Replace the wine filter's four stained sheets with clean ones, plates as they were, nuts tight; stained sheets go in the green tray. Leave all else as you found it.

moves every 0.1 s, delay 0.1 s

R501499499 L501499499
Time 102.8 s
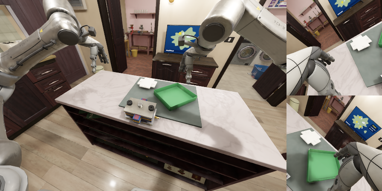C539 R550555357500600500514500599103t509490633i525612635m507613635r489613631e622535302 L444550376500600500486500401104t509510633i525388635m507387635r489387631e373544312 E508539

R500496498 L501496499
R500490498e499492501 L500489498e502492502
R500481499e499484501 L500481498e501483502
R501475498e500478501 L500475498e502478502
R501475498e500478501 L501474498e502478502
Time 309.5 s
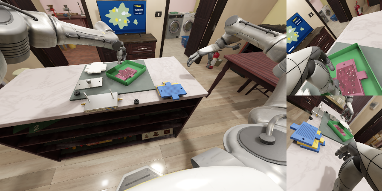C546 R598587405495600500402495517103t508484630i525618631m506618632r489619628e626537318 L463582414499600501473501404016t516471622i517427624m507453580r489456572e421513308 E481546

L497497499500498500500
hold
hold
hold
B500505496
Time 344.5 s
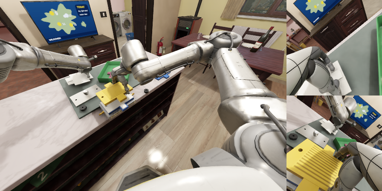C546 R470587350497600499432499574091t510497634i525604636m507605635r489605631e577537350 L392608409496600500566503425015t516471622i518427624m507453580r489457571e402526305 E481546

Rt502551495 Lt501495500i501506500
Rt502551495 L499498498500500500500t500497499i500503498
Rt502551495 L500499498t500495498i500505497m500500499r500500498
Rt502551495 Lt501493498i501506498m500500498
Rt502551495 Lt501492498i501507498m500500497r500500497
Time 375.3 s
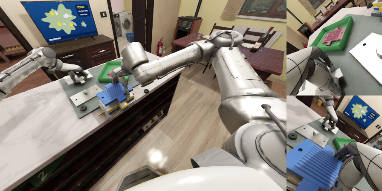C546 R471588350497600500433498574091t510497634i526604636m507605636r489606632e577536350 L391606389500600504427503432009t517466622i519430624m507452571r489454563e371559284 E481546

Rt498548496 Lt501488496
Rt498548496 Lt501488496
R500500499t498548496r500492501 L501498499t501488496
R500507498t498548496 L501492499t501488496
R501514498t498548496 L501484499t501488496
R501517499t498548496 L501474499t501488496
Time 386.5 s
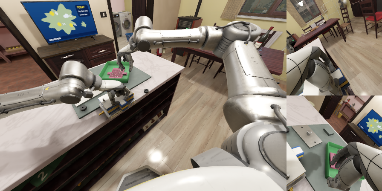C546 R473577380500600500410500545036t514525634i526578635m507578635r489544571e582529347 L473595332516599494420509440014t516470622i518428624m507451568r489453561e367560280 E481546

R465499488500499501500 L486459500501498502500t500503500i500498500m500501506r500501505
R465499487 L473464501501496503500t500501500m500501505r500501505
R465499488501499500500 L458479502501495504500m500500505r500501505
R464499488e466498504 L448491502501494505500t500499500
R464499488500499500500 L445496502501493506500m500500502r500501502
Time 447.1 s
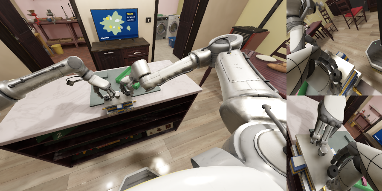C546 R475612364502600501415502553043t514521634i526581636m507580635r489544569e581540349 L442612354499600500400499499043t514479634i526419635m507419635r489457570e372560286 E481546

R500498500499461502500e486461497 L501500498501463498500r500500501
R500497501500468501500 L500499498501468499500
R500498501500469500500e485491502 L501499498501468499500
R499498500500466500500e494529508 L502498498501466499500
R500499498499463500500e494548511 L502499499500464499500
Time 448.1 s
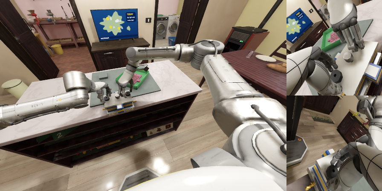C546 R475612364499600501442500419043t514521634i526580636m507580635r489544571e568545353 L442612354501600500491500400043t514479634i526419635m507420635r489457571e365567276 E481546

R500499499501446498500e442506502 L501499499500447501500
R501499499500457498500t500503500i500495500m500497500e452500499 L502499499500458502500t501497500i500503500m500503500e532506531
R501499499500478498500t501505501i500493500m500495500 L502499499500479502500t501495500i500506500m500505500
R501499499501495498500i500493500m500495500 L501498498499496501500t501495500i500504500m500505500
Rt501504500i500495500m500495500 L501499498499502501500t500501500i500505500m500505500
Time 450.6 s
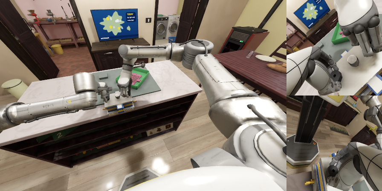C546 R475612364501600501455501411026t515529634i526572636m507571634r489547560e559545354 L443612354500600500507500400026t515472634i525429635m506431634r489454560e370569282 E481546

R501499499500543501500t501520494 L500499499501542499500t501479494i499508498m500507497
R502499499500543501500t500519495i498488497 L500498499501542499500t501479494
R502499499501543501500t500519495m500494498e525473491 L500499500501542499500t501480495
R502499499501540501500t500518495i498489497 L500498500501539499500t501481495m500507498
R502499499501536502500t500516496m500494498 L500498500500535499500t500481495
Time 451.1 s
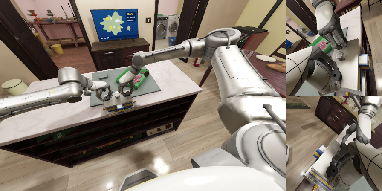C546 R475612365502600501405502468026t515530634i526572636m507572634r489547560e576535350 L443612354500600500436500423026t515471634i526429635m506430634r489454560e362560274 E481546

R502499499500533502500t500514496i498489497m500495498e508482494 L500499500500532500500t500483496m500507498
R501499498500532501500t499513496i498490497e514510498 L500499500500532500500t500485496i499508498m500506498
R501499498500533501500t499513496 L500499500500532500500t500487496
R501499498501536501500t499514496 L500498500500535500500t499488497i499507498m500506498
R500499498501540501500t500516496i499488497m499493498 L500498500500539500500t499488497
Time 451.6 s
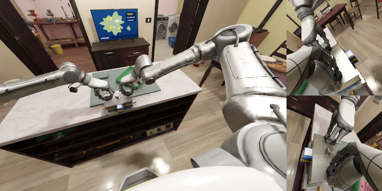C546 R475612364501600500404501527026t515530633i526573636m507572634r489547560e582532348 L442612354500600501404500471026t515471634i526428635m507430635r489454560e365554278 E481546

R500499498501543501500t500520494i498486496m499491497 L500499500500542500500t500486496i499508498
R500498499501543501500t500520494 L500499500500543500500t500486496m500507497
R500498499501543501500t500520494i498485496m500490497 L500498500500543501500t500484496i498511498m500509497e534503533
R499498499501544500500t500520494m500491497 L500498500500542501500t500484496
R499498499501543500500t500519494i498486496m500492497 L500498500500542501500t500484496i498511497
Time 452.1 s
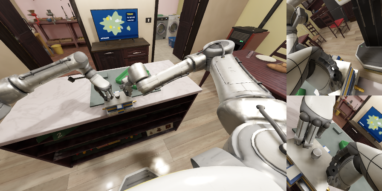C546 R476612364500600500450500586025t515530634i527572636m506571634r489547560e578544351 L443612354501600501411500545026t515470634i526428636m507429635r489454560e377557291 E481546

R499498499501542500500t500517496i498488497m500493498e459505508 L500499500500542501500t500487496i499510497m500508497e536498526
R500498499501531499500t500508498i499495499m500497499 L500499500500531501500t500494499i500504499m500504499
R499498499501515499500t500501500i500501500m500501500 L500499500500515501500t500501500i500500501m499500500
R499499499t500500499 Li499500500m500499500
R500499499500498500500i500501500m500501500 L499499499501498500500t500501500i499500500
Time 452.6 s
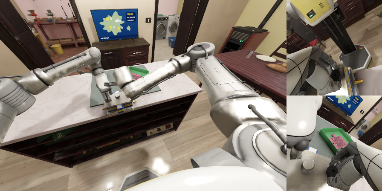C546 R475612364500600501500499600028t515527634i527573636m507572635r489547560e563548354 L443612354501600500443500582029t515471634i526426636m506428635r489454560e390557301 E481546

R500499499500495500500t500501500i500501500m500501500 L500499499501495500500t500501500i500500499
R500499499500493499500t500499500i500502500m500502500 L500499499500493500500t500502500i500499500m500499500
R500499499500479499500t499495500i500506500m500506500r500499502 L500500499500480500500t499505500i500494500m500494500r500501502
R500500499500461500500t499493500i499507500m500507500r500498505e536494494 L500500499500462500500t499506500i499492499m500492499r500502505e472501479
R501500498500450500500t499495500r500499506 L500499498500451500500i500495499r500503507
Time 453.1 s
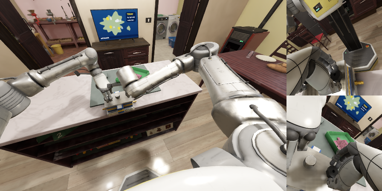C546 R475612364501600501476499597037t514524634i527578636m507577635r489546561e567547353 L443613354500600501426500568037t514475634i526422636m507423635r489454561e387558299 E481546

R501498498500446500500t500499500r500499506 L500498498500448499500i500499500m500498500r500502507
R501498498499446500500i499500499r500499505e532484490 L500498498501447499500t500501500r500501505e464495465
R501499499499446500500r500498504 L499499499501447499500i500501500r500500504
R500498500499452501500r500499503e501464495 L499499499501453498500i500501500
R500498500499461502500e487459497 L500500498501461498500
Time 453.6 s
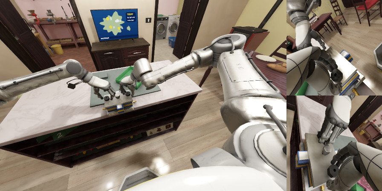C546 R476613364502600501407502537042t514521634i525580635m507580635r489544570e583539349 L442612354499600500402499481043t514478634i526419635m507420635r489457571e369555283 E481546

R500497501499467501500e481465499 L501500498501467499500
R500498501500467500500i500500501e486495503 L501499498500467499500e492506488
R499498500500465500500e493530508 L501498498501465499500e494522490
R500499498499462500500e492546510 L501500499501463499500
R501499498499457500500 L502500499501459500500
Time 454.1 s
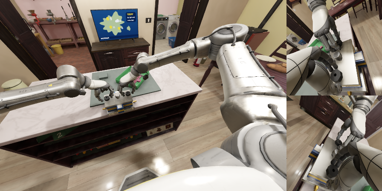C546 R476612365501600502403501474042t514521634i525581636m507580635r489544571e579532349 L442612354500600500433500426043t514478634i526420635m507419635r489457571e362555274 E481546

R500499498499452499500 L502500499500454500500
R500499498499448499500e454522510 L501499499500449500500
R500499498500446499500 L501499499500447500500
R500499499500446499500 L501500499500447501500e530514533
R500500499500446498500i500499500e442505502 L501500499500448501500e534507536
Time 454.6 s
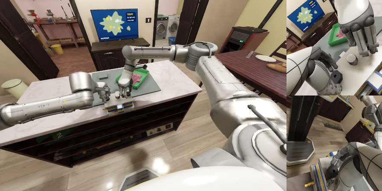C546 R475612364499600501460501408042t514521634i525581636m507580635r489544571e563546354 L443612354502600500514500401043t514478634i526420635m507419635r489457571e368568279 E481546

R501499499500460498500t500503501i500495500m500497501 L501498499500461502500t500497500i500504500m500504500
Rt501504501i500494500m500494501 L501498498500483502500t501496500i500505500m500505500
Rt501504500i500494499m500495500 Lt501496500i500505500m500505500
R501499499501502499500t501505500i500495500m500494500 L501499498500502501500t500501500i500505500m500505500
Rt501505500 Li500505500m500505500
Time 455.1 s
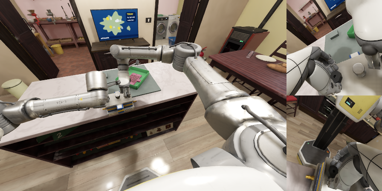C546 R475612364500600500504500400032t514526634i525574635m507575635r489544571e548547354 L443612354501600501555500416034t514475634i526425635m507425635r489457571e378570289 E481546

Rt500501500i501500500m500499500 Lt500494499i500503499m500502499r500500499
Rt501513496i499494498m500494497r500500498 L500500499499501500500t502477495i499509498m499508497r500499497
Rt502523492i498488496m500489495r500500497 L501500499t504463488i498515495m499515494r500500497
Rt502522493r500500497 Lt504461485i497518494m499517493r500500497
R501499499500502500500t502523493i499487496m500488496r500500497 L500499500500502500500t504463485i497519493r500500497
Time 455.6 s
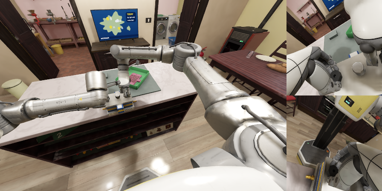C546 R475612364500600501502501400026t515530633i525572635m507572635r489544569e548547354 L443612354501600500553500415026t515472634i526430635m506430634r489456568e378570289 E481546

R501499499500505500500t502524492i499486496r500500497 L500499500500505500500t503467488i498517495m500514495r500500497
R501499499500515500500t502524493r500500497e510497500 L500499500501515500500t502472491i498513496m500511496r500500497
R501499499500530500500t502523493i498488497m499489496r500501497 L500499500501529500500t501478493i498510497m500508497r500499497
R501499499500540500500t501521494i497489497m499490496r500501497 L500499500500538501500t501483495i499507498m500506498r500499497
R502499499500543501500t501519495i498490498m499491497r500501497e539493498 L500500500500541501500t500488497i500505499m501503499r500499497e476489475
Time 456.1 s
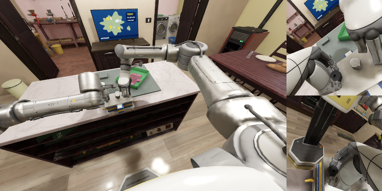C546 R475612364501600501472501404025t515529634i526571635m507571635r489545564e554546354 L443612354501600500526500403026t515472634i525430635m506430634r489456563e373568285 E481546

R502499499500543501500t501517496i498491498m500493498r500501497 L500499499501542500500t500491498i500504499m501502499r500499498
R501499499501543501500t501515496i499492498 L500499499501543499500t499491498
R501499499500543501500t501513497m500494498r500501499e534482492 L500500499501543499500t500487498i499506499m500504499r500498499
R501499500500543501500t500512497i499494498m500495498 L499499499500542499500t500483496i498508498m499507498
R501499500501541501500t500510497 L499499500500540499500t501480494i498510497m499508497
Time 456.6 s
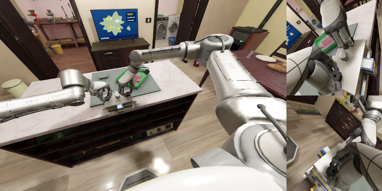C546 R475612364501600501413502451026t515529634i526572635m507572635r489546561e573540352 L443612354500600500452500412027t515472634i526429635m507429635r489453560e363561275 E481546

R502499500501538501500t500509498e511471492 L499499500501537499500t500483495i498510497m500508497
R501499499501535502500t500511497i498492498m500494498 L499499500501534500500t500485496i499509497m500506498
R501499498500534501500t501515496i498490498m499491497e514506497 L499499501500534500500t500486496
R501499498500535501500t501518495i498489497 L500499501500535500500t499486497m500507498
R501500499501538501500t501518495 L500499501500537500500t499485496i498511497
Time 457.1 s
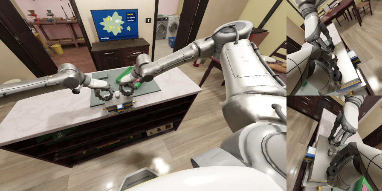C546 R476612365502600500401502515026t515530634i526573635m506572635r489546561e581530348 L443612354500600501409501460027t515471634i527428635m507429635r489453560e364551277 E481546

R501499499501541502500t501516495 L500499500500540500500t500483495m500508497
R500499499501542502500t501516496 L500499500500542500500t500484495
R500499499501543501500t501515496 L500499500500542500500t499485496
R500499499501543500500t501515496e472512509 L500499500500542501500t499485496e533503532
R500499499501543500500t500515496i499490498 L500499500500542501500t499483496
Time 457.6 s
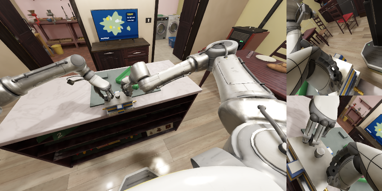C546 R475612364500600500437500578026t515530634i526572635m506572635r489546561e581544350 L443612354501600501405501530026t515471634i527428635m507429635r489453560e374556288 E481546

R500499499501542500500t500515496m500493498 L500499500500542501500t499483496
R500499499500542500500t500514497i499491498m500494498e458500507 L500499500500542501500t499485496m500508497
R500499499500531500500t500506499i499496499m500497499 L500499500500531501500t500493498i499505499m500504499
R500499499501515499500t500501500i500501500m499500500 L500499500500516501500t500501500i500501500m500501500
Rt500500499m500501500 L500499500500504501500i500499500m500500499
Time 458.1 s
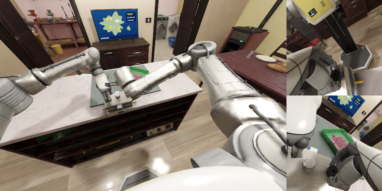C546 R475612364499600501498499600027t515528634i526572636m506572635r489546561e564546354 L443612354501600500442500582027t515471634i527427636m507428635r489453560e389557301 E481546

R501499499500498499500i500501500m500501500e500496500 L500499500500498501500t500501500m500500499
R500500499500494500500t500500499i500501500m500501500 L500500500500495500500t500501500m500499500
R500499499500492500500t500499500i499502499m500502499 L500500499501493500500t500502500i500499500m500499500
R501500499500480500500t499495501i500505500m500506500r500499502 L500499499501480500500t499506500i499495500m500494500r500501502e487499492
R500500499500461500500t499493501i500506500m501507500r500498505 L500499499500462500500i499493499m500493500r500502505
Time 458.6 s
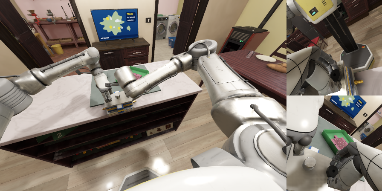C546 R475612364500600501490499599032t515526634i526575635m506574635r489546561e564545353 L443612354500600501436500577033t515473634i527425636m507425635r489453560e389557301 E481546

R501499499500449499500t499495500r500499506e544493491 L500499498500451499500t499504500i499495499m500495500r500501506e463499470
R501498499500446500500t500498500r500499506 L500499498500447499500i499499500m500499500r500501506
R501498498499446500500r500499505e531482490 L499499498500446499500r500501505
R501500498499446500500r500499504 L499499499501447499500t500501500r500502504
R500498500499452501500e499464495 L500499499501454499500e475487473
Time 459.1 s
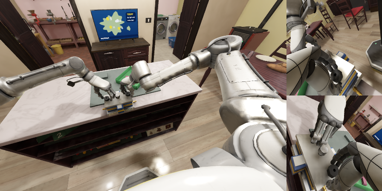C546 R475613364502600501415502553043t514521634i526580635m507580635r489544570e582540349 L442613354499600500400499498043t514478634i525420635m507420635r489456569e372555286 E481546

R500497500499462502500e487457496 L501499498501463498500
R500497501499469501500 L501499498501468498500r500500501
R500498501500470500500e484489502 L500499498501470499500
R499498500500467500500e495527508 L501499498500467499500e493519491
R500499498500463500500e497550511 L502499499500464499500
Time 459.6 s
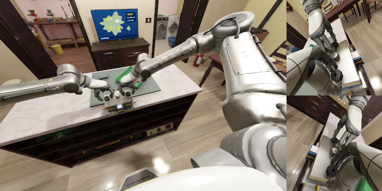C546 R476613365501600501401501490043t514521634i526580635m507580635r489543571e578524348 L442612354500600500422500438043t514479634i525420635m507420635r489457571e363549276 E481546

R501499498499459500500 L502500499501460500500
R501499498499453499500 L501499499501455501500
R500499498499448499500 L501499499500450500500
R499499498499446499500e449520508 L500500499500447500500
R500500499500446499500 L500500499500446500500
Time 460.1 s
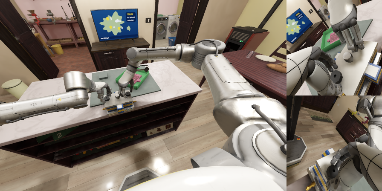C546 R475612364499600501440501420043t514521634i526580635m507580635r489543571e569544353 L442612354501600500491500400043t514479634i525420635m507420635r489457571e365562276 E481546

R501500499500446498500e442506502 L501499499500447501500e534510536
R501499499500454498500t501503500i500497500m500497500e449499500 L502498499500456502500t500498500i500502500m500502500
R500498499501475498500t501506500i500495500m500495500 L502498499500476502500t501496500i500505500m500504500
R501499499501494498500i500495500 L501499498499494502500m500504500
Rt501505500i500495500m500495500 L500500498499501501500t501496500i500505500m500504500
